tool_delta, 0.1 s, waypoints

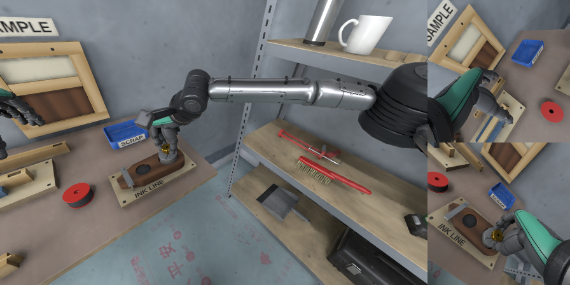R -112 314 340, 1 100 -1, -77 1 64, 23, tips 14 28 124, 25 66 126, 6 65 125, -10 40 60, -21 40 54. L -401 235 271, 0 100 0, 23 0 -97, 96, tips 15 12 123, 21 -106 124, 4 -106 125, -13 -107 122, -28 -104 102. Base. Camera 393, 5 64 77, 100 -7 0

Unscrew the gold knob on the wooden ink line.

R501500500499501435485t504516496i498488497m499491497r500501498l500501497 L500501501 B500500500
